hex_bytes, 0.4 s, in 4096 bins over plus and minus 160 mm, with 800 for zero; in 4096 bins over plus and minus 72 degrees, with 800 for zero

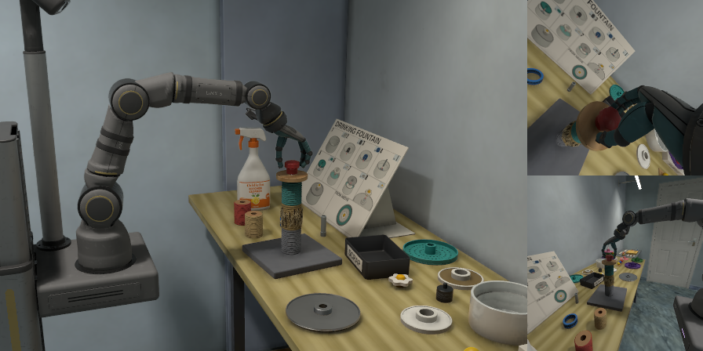R 74 448 1629, -2 100 0, 95 2 30, 47, tips 14 9 105, 18 69 106, 4 69 105. Base. Camera 722, 0 28 96, 100 0 0

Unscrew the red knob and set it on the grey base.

80B8048007F5805CE1699800800800800800800800800800800800800
